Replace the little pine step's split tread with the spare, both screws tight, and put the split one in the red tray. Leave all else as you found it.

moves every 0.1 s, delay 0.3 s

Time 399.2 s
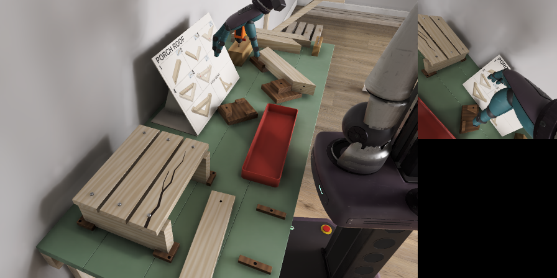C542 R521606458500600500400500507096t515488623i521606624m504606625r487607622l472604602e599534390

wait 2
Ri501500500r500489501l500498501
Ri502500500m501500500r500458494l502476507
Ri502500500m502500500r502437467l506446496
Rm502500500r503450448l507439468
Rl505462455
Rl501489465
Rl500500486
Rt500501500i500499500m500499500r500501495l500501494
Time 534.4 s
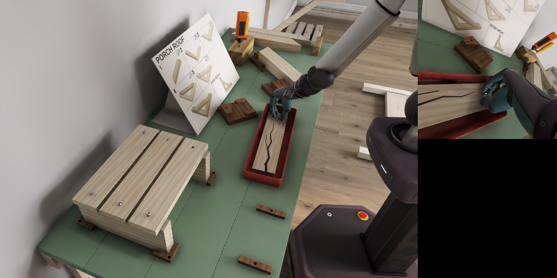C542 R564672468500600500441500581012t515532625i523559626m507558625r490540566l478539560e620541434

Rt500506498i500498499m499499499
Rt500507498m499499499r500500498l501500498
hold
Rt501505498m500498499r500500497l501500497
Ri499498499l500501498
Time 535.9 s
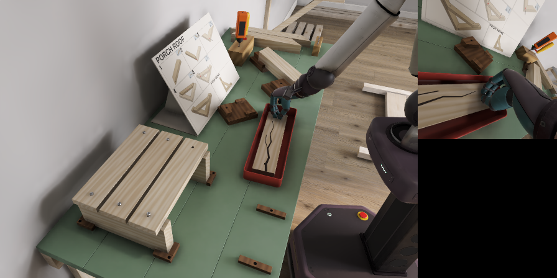C542 R564671468500600500441500581000t515538624i524554625m506552625r490541562l478540556e620541433

R482474485490509504500e517493488
R473477478485513506500
R469481472481517508500
R465483469479518508500t500503499i499497499
R464483467480518508500
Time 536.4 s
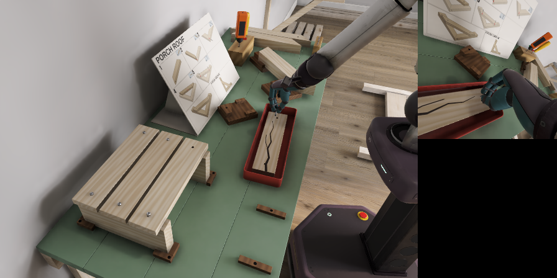C542 R560662465497600493447504585000t515538624i524554625m506552625r490541562l478540556e625538426

R462481466482516508500
R461480464484515508500
R459477462485514507500
R458475460487513507500
R455473458488512507500
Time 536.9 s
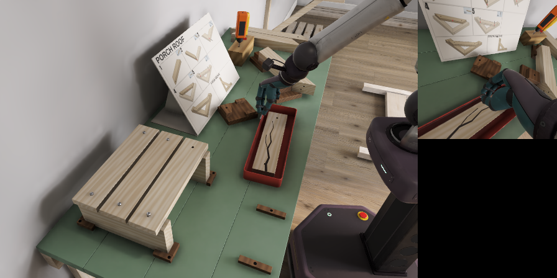C542 R544654451480593470467522592000t515538624i524554625m506552625r490541562l478540556e627538428

R453472456490512507500
R452474455491511506500
R453477456492510505500
R455481458492509505500
R456486459493508505500
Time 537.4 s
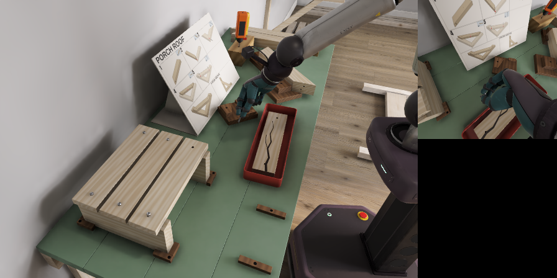C542 R524643434465585460481535592000t515538624i524554625m506552625r490541562l478540556e623539428

R456490459494508505500
R458495460495507505500
R463504465496506504500
R471511473496505503500
R483513484
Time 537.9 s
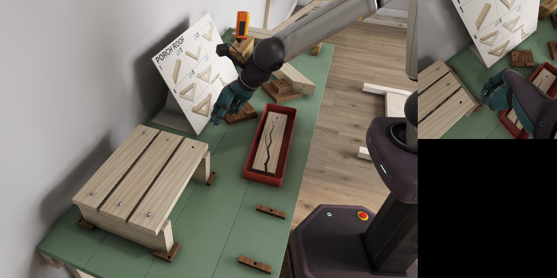C542 R504637417454578457490543590000t515538624i524554625m506552625r490541562l478540556e611542426

R493510493
R499505498
R501502500500500501500
hold
hold
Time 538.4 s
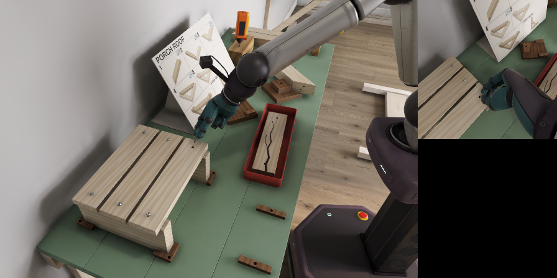C542 R494640409449575457493546588000t515538624i524554625m506552625r490541562l478540556e600548424

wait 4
R501499501
hold
hold
R500501500
R498504498
R497506497
R497506497e493504494
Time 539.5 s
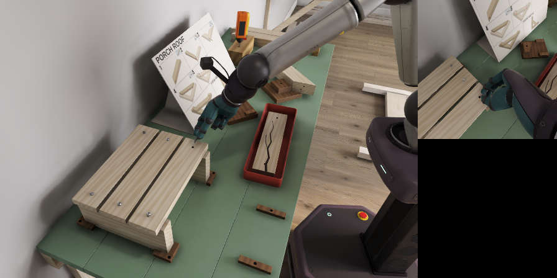C542 R494641409449574457493546588000t515538624i524554625m506552625r490541562l478540556e600548424

R499505498
R501504500
R503503502
R503503503501501499500
R501500501505500495500
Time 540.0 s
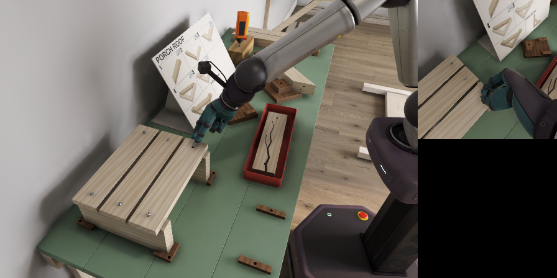C542 R493643407449574457493546588000t515538624i524554625m506552625r490541562l478540556e598549423

R498498498509500490500
R496496496512500486500
R495495495514500484500
R495495495514500484500
R495496495514500484500
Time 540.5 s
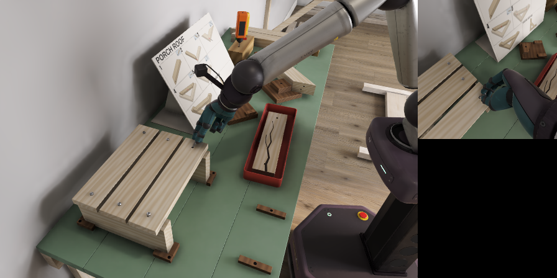C542 R493644408454580462496541591000t515538624i524554625m506552625r490541562l478540556e596550421

R495497495514500484500
R494497494514500484500
R494498494514500484500
R494499494514500484500
R495500495514500485500
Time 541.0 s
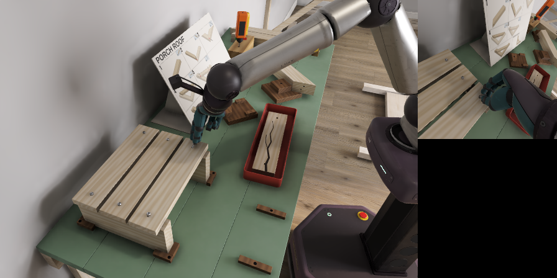C542 R491643406475594479504523597000t515538624i524554625m506552625r490541562l478540556e586557416

R496501495512500487500
R497502497509500491500
R499504498505500495500
hold
hold
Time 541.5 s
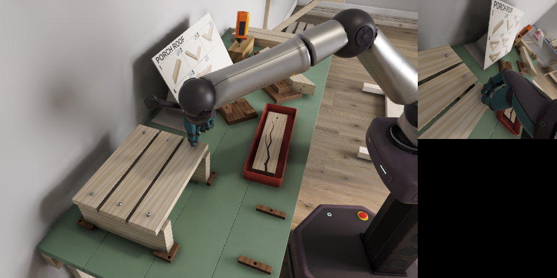C542 R489643405497600497507503600000t515538624i524554625m506552625r490541562l478540556e575569407

hold
R501503501
R501505501i500498499
Rt500501500i500499500m500499500
Rt500499500i500501500m500501500
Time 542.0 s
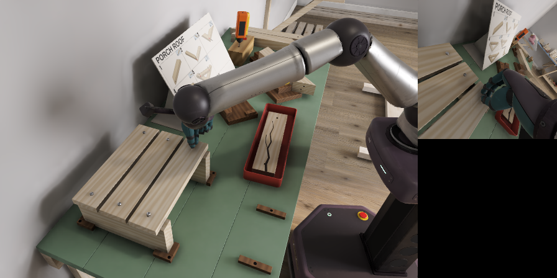C542 R489644404500600500507500600000t515538624i524554625m506552625r490541562l478540556e572573404

Rt500497500i500503500m500504500
Rt500495500i500505500m500506500
Rt500493500i500509500m500511500r500500502l500500502
Rt500496500i500507500m500508500
Ri500504500m500504500r500499503
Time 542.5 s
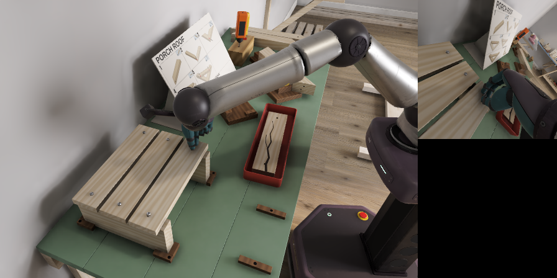C542 R489646404500600500507500600005t515536624i524556625m506555625r490541562l478540556e572573404

R502498501t500495500i500505500m500505500r500500502l500500502
R505490502t500484500i500516500m500516500r500500502
R511479504500501502500t500477500i500523500m500522500l501500501
R526469509500502505500m500518500
R541463513501502508500l501499501
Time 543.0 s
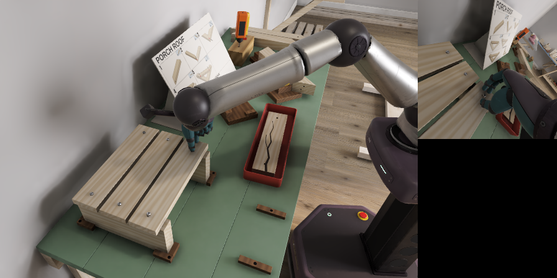C542 R489645404500600500507500600023t515528624i524566625m506566625r490540565l478540558e572573404

R551462516501502510500
R553464518501502511500e558447512
R549470521501503510500e557455510
R544475526500503509500
R541480532500502509500
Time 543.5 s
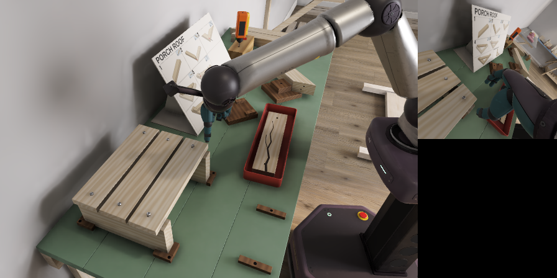C542 R502633408490600501509500600065t515507624i524587625m506587625r490540566l479539560e584558408

R539483540501501509500
R538487548501501510500
R536490555501501510500
R535494563501501511500
R534497569501500511500
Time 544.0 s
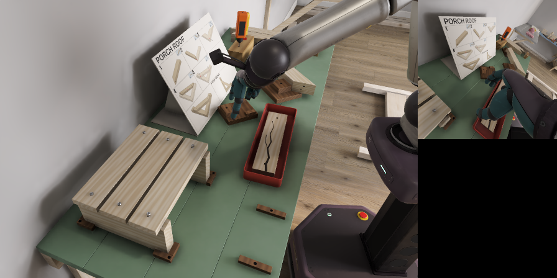C542 R519623420476597503512500599065t515507624i524587625m506587625r490540566l479539560e608542412

R532500573501500511500
R530503574501500510500
R527504573501500510500
R526505570501500509500
R525504569501500509500
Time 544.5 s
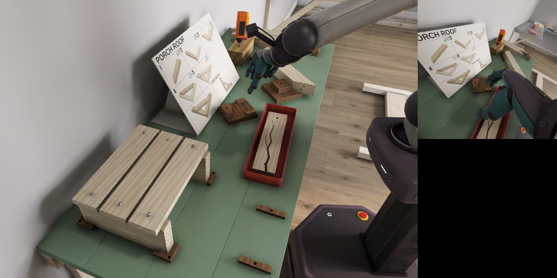C542 R533622447461592504512500599065t515507624i524587625m506587625r490540566l479539560e629535414

R525504568501500509500
R525504568501500510500
R525504568501500510500
R524505568501500510500
R524505568501500510500
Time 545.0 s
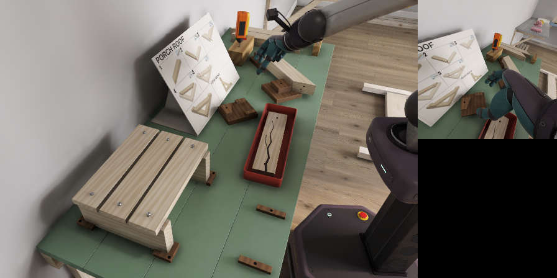C542 R543624475450586505511501599065t515507624i524587625m506587625r490540566l479539560e637534414

R524504568501500509500
R524504569501500509500
R524504569502500509500
R525504570502500510500e476511531
R525504574502500511500e475514539
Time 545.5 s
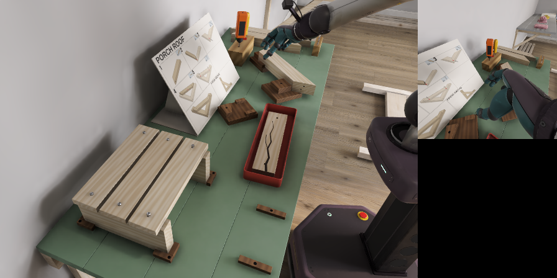C542 R553626503438579506511501599065t515507624i524587625m506587625r490540566l479539560e634535419

R525504580501500511500e478519549
R523505582501500511500
R518506579501499510500
R511506572501499509500
R505505566501499508500
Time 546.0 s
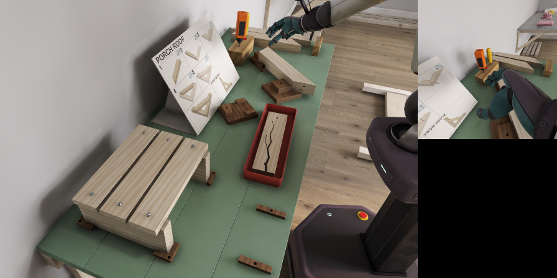C542 R562628534428569507510500599065t515507624i524587625m506587625r490540566l479539560e625540435

R498505559501499506500
R492505553501498505500
R482505549501498504500
R475505548501497503500
R466505550501497502500
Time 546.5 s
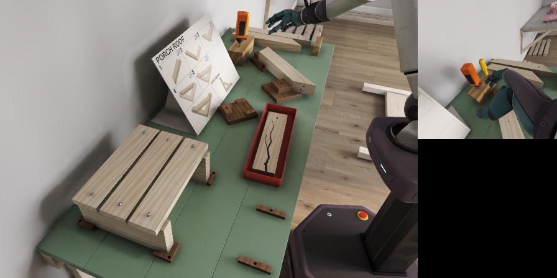C542 R566630562421561506508500600065t515507624i524587625m506587625r490540566l479539560e620552457

R464506550500497502500
R472504536
R483502519501499501500
hold
hold
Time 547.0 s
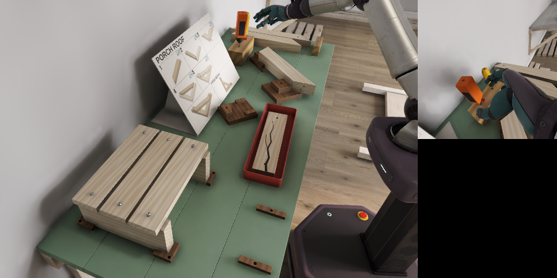C542 R555633583419558502503501600065t515507624i524587625m506587625r490540566l479539560e615570473

hold
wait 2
R501498498
R501498497
hold
hold
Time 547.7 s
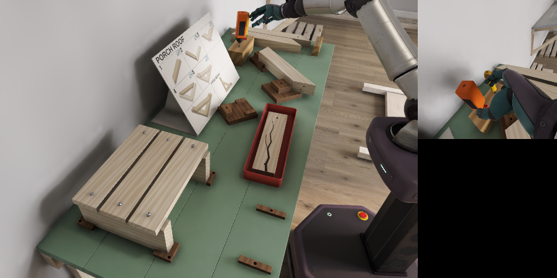C542 R552633587418558502502500600065t515507624i524587625m506587625r490540566l479539560e613576477

R500499498
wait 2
R493504499500499500500t501504500i500498500m500499500
R485510499t501513499i499494500m500494499r500500498l500501498
R478515499500498500500t500505500i500498500m500498500r500499500l500500499
R476516498500498500500t500514499i499492500m500492499r500500498l500500498
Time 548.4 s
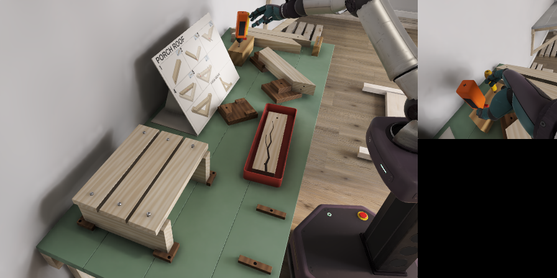C542 R552633586418558502502500600065t515507624i524587625m506587625r490540566l479539560e613575476

R476515498500498501500t500495501i501500500m500500501r500500501l500500501
R477515498500498501500i500501500
R484511499
R492505499500499500500i500501500m500501500
hold
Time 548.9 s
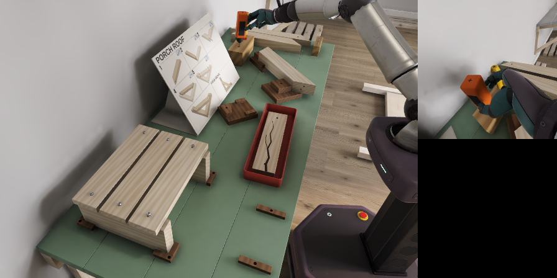C542 R544639586418558500500500600046t515519624i523580625m506580625r490540564l478539558e610581478

Rt500504500i500495500m500495500
hold
Ri500495500m500495500
Rt500504500i500495500m500495500
Rt500504500i500495500m500495500
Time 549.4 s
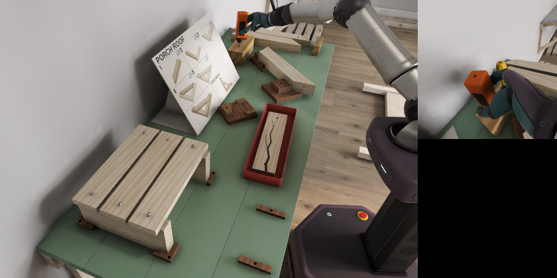C542 R540642586418557498498500600056t515511625i524582625m506582626r490540566l478539559e608584479

Rt500504500i500495500m500495500
Rt500505500i500495500m500494500
Rt500505500i500495500m500494500
Rt500506499i500497500m500497499
Rt501519496i499493498m500492497r500500498l501500498
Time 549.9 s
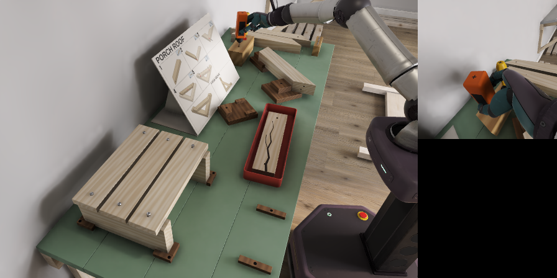C542 R540642586418557498498500600041t515518625i524573625m506574626r490540566l478539559e608584479

Rt502530491i498487496m499487494r500500497
Rt503532490i498485496m499485494l501500497
Rt503533490i498483496m499483494r500500497
Rt503532490r500500497l501500498
Rl501500498
Rr500500497l500500498
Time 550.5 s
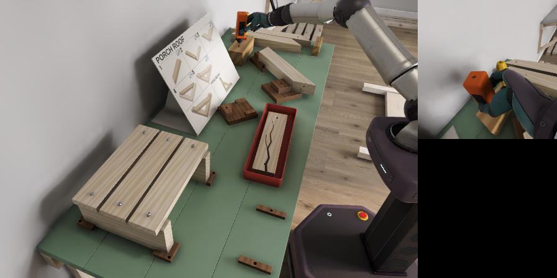C542 R540642586418557498498500600036t515521624i523571625m506572625r490540563l479539557e608584479

hold
Rr500501497l500500498
hold
R501496499
R501490499r500501499l500501499
R501480499
R501467499
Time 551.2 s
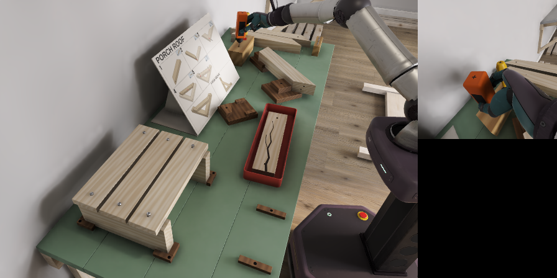C542 R540642586418557498498500600036t515520625i523571625m506572625r490541558l479539553e608584479

R501458498r499501499l500501499
R501455499
R499456491500499500500
R496462478500497500500e497476481
R491470461500494500500
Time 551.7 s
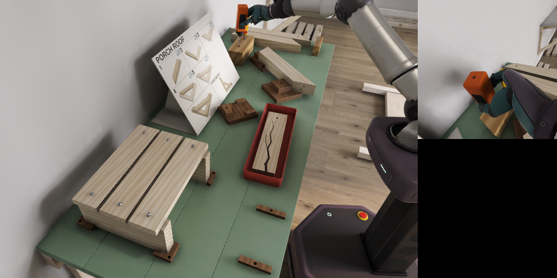C542 R540632586418557498498500600036t515520625i523571625m505572625r490542557l478541551e608581478

R487479446500492500500
R486486438500490500500
R485490435500490500500
R485492435500490500500
R485493436500490500500
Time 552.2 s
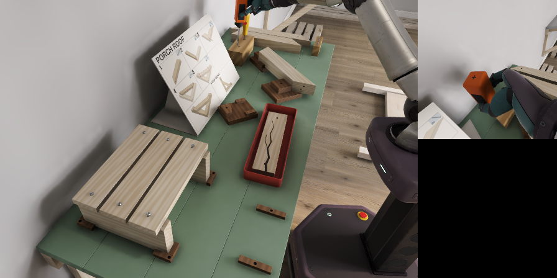C542 R536619573418557493492500600036t515520625i523571625m505572625r490542556l478541551e607570469

R485493437500490500500
R485492438500489499500e505477471
R485492437500489499500e505478470
R485492435500489499500
R485492433500490500500
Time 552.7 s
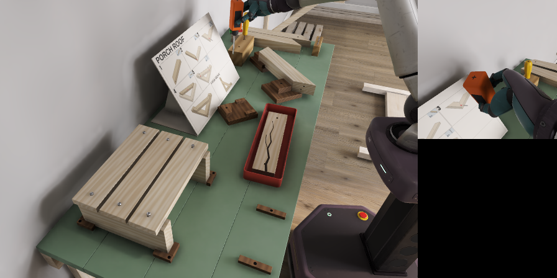C542 R529617547420557482478500598036t515520625i523571625m505572625r490542556l478541551e610556456

R484491431500489500500
R483491430500489500500
R483491429500489500500
R482491427500488500500
R482491425500488500500
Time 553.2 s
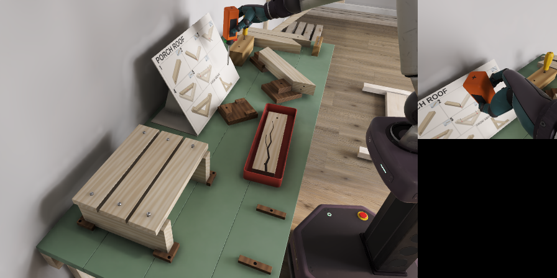C542 R521614520424558471464500593036t515520625i523571625m505571625r490542556l478541551e613547444

R482491425500488499500
R482491426500488499500
R482491427500488500500
R483492429500489500500
R483492430500489500500
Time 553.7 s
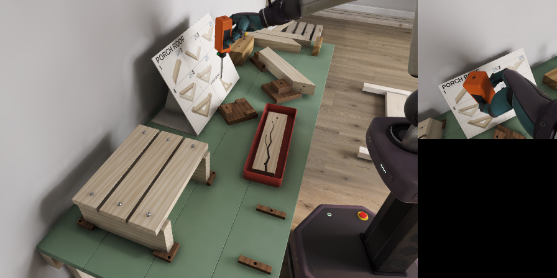C542 R513611489430558459449500586036t515520625i523571625m505571625r490542556l478541551e618541433

R483492432500490500500
R484492434500490500500
R484492436500490500500
R485492438500490500500
R485492439500490500500
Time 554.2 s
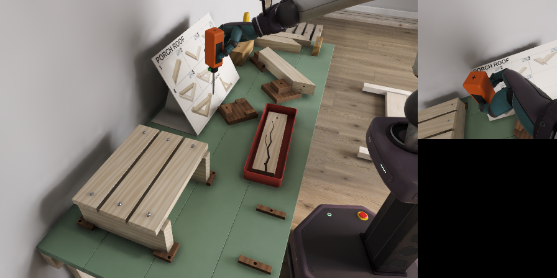C542 R505608460437559449437500577036t515520625i523571625m505571625r490542556l478541551e621539425

R485492439500490500500
R485492437500490500500
R484492436500490500500
R484492435500490500500
R485496439500491500500
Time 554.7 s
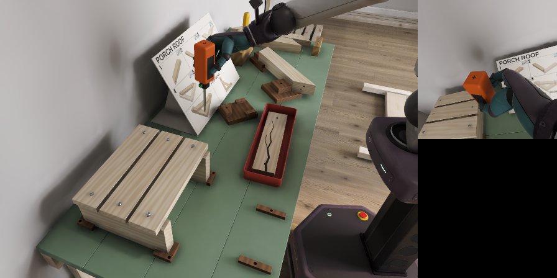C542 R497605434446559440426500568036t515520625i523571625m505571625r490542556l478541551e621538420

R488504448500492500500
R492509463500494500500
R496510480
R499506493
R501503499
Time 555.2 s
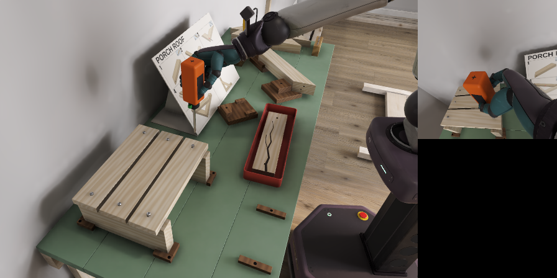C542 R491605409454559434418500557036t515520625i523571625m505571625r490542556l478541551e618539417

hold
hold
hold
hold
hold
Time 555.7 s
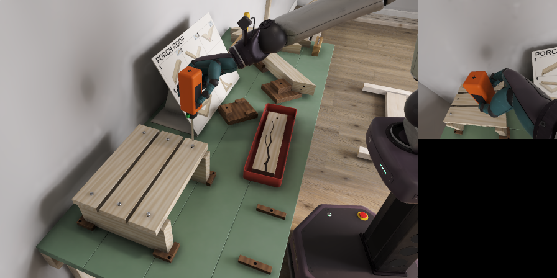C542 R489608405455559433417500556036t515520625i523571625m505571625r490542556l478541551e615539418

hold
R502499502
hold
R502499502
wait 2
R501503500
R501506499
R501509498
R501508499
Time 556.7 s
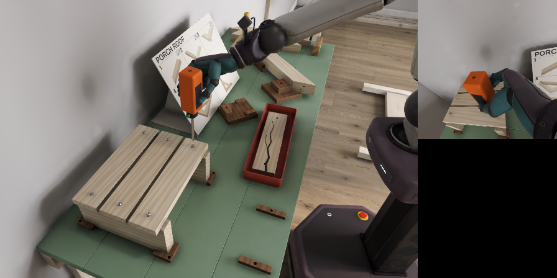C542 R490608406455559433417500556036t515520625i523571625m505571625r490542556l478541551e615539418

R501505500
hold
hold
hold
R501497500
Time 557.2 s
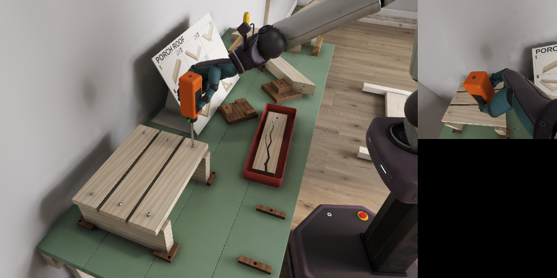C542 R489611405455559433417500556036t515520625i523571625m505571625r490542556l478541551e614540419

R501493500
R501490500
R502488501
R502491501
hold
hold
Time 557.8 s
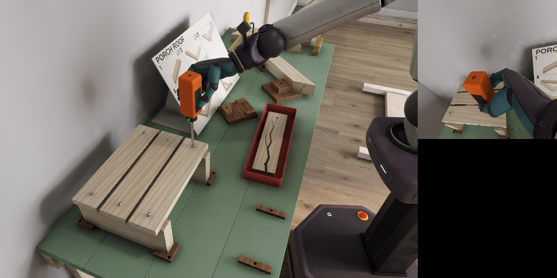C542 R489610405455559433417500556036t515520625i523571625m505571625r490542556l478541551e614540419

hold
R501502501
R500505501
R500508501
R501507500
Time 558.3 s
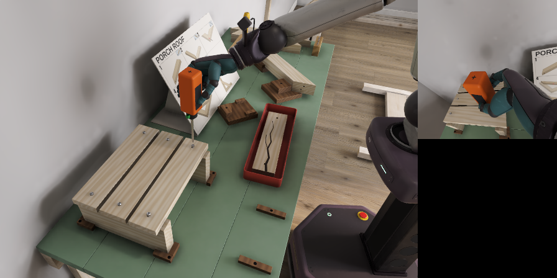C542 R489608405455559433417500556036t515520625i523571625m505571625r490542556l478541551e615540418

R501505501
hold
R501500501
hold
hold
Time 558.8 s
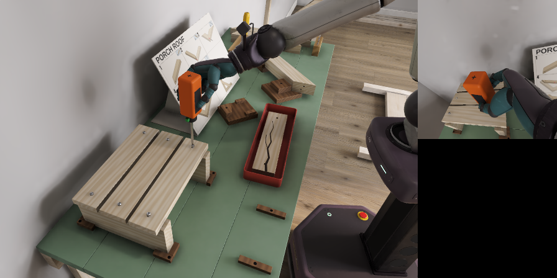C542 R489611405455559433417500556036t515520625i523571625m505571625r490542556l478541551e614540419

R502500500
R502502500
R502503501
R501504501
R501505501
R501506500t501532490i499483495m500484495r500501499l500501500
R501506500
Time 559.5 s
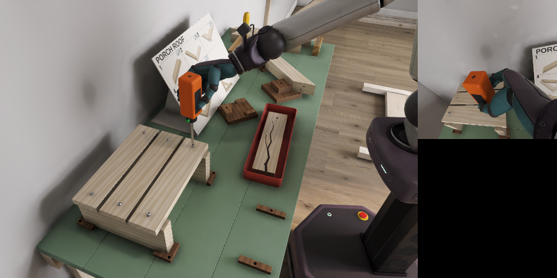C542 R489611405455559433417500556036t516520625i523571625m506571625r490542556l478541551e614540420

hold
hold
hold
R501506500
hold
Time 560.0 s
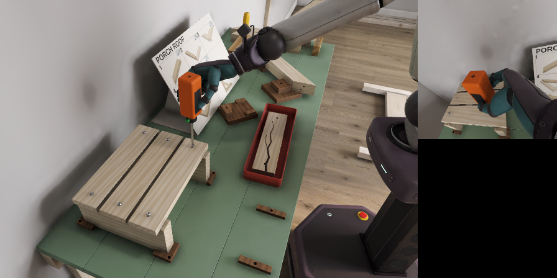C542 R489611405455559433417500556036t517520625i524571625m507571625r490543556l478542551e613540420

hold
hold
hold
R501506500
hold
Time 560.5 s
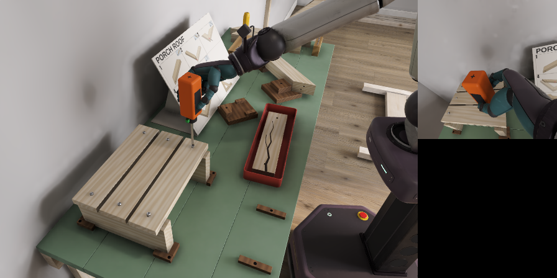C542 R489612405455559433417500556036t517520625i524571625m507571625r490543556l478542551e613541420

hold
hold
Rt499532490
R501506500
hold
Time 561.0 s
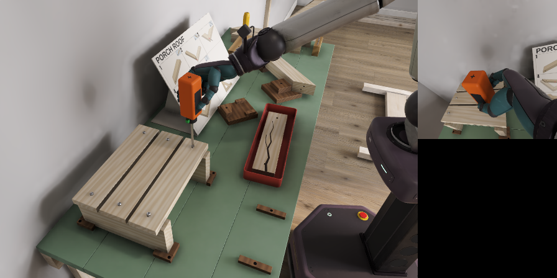C542 R489612405455559433417500556036t517520625i525571625m507571625r490543556l478542551e613541420

hold
R501506501
hold
R501507500
hold
